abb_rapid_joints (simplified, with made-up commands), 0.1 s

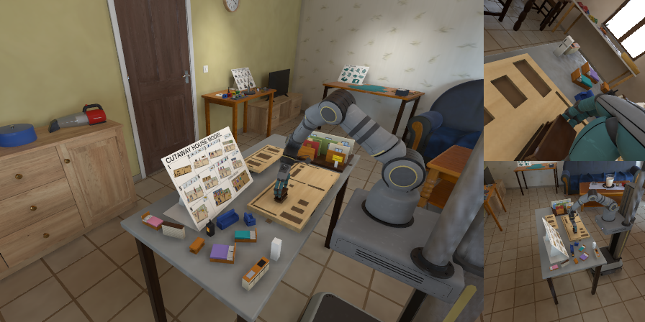R joints -5 50 -30 98 62 72 -150, 445 -34 48, 0 0 -100, -3 100 0, 59, tips 12 5 104, 20 77 106, 6 76 105. Torso joints 576. Base. Camera 89 784 637, 51 -73 -46, -81 -58 2
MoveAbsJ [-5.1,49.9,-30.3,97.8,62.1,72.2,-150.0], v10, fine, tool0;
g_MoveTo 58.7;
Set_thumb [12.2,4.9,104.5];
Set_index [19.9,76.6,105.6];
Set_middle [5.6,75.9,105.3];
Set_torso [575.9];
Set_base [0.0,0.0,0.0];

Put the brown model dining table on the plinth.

MoveAbsJ [-4.8,49.5,-30.0,99.5,63.5,70.6,-151.0], v80, fine, tool0;
g_MoveTo 43.8;
Set_thumb [13.2,24.9,103.5];
Set_index [18.9,69.6,106.1];
Set_middle [5.4,62.4,103.0];
Set_base [0.0,0.1,0.0];
